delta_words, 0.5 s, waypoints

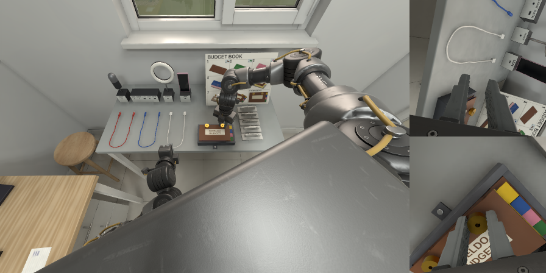R 103 669 467, 0 100 0, 84 0 -54, 22. L -157 598 289, -7 58 81, -8 -81 57, 21. Base. Camera 728, 0 86 51, 100 0 0

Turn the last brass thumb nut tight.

R right 0 cw 65 close 7 L right 0
